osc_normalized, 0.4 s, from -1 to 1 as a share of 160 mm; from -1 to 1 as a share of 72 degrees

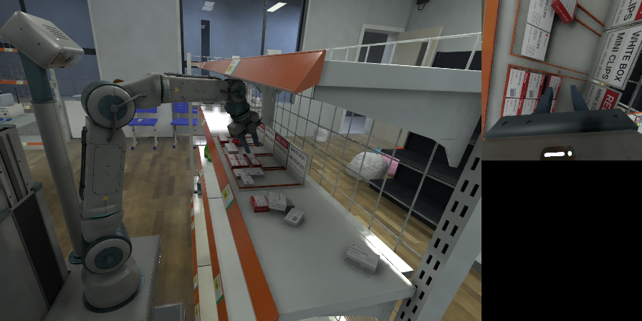R 520 217 1008, 40 18 -90, 83 35 44, 35. Base. Camera 290 -560 1280, 22 90 -38, 98 -21 5

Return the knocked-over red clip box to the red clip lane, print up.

[-0.052, 0.540, 0.030, -0.440, -0.067, 0.361, 0.36, 0.000, 0.000, 0.000]
